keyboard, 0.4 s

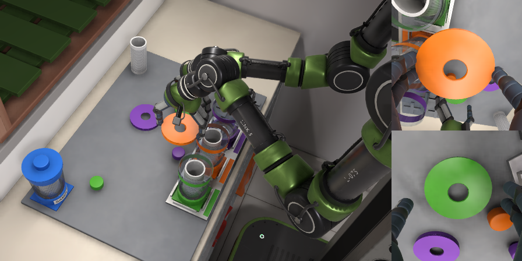R 74 1066 907, 0 100 0, 66 0 -75, 114, tips 0 -66 145, 12 65 146, -12 65 146. L 37 913 691, -1 100 1, -97 -1 26, 90, tips 0 53 146, 12 -55 147, -12 -55 147. Base. Camera 1918, 7 80 60, 100 -9 0

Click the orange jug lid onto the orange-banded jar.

L> d66 f9 w7 e7 x15
